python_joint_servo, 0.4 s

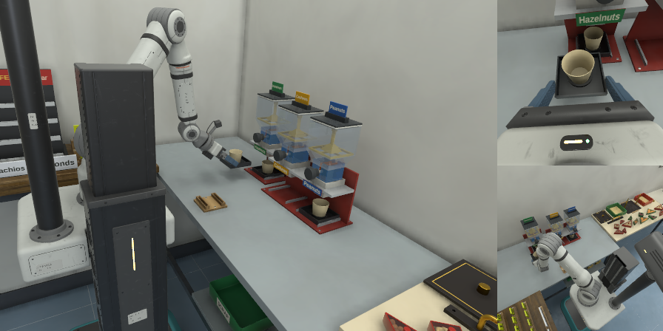R joints 59 36 132 38 -42 -9, 256 -502 81, 0 -79 -62, -100 0 0, 97. Torso joints 454. Base. Camera -864 141 585, 77 -51 -38, -53 -85 7
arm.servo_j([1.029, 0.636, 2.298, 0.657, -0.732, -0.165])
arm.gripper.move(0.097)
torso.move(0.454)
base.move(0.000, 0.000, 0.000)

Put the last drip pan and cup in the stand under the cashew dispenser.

arm.servo_j([1.287, 0.630, 2.475, 0.302, -0.869, -0.020])
arm.gripper.move(0.087)
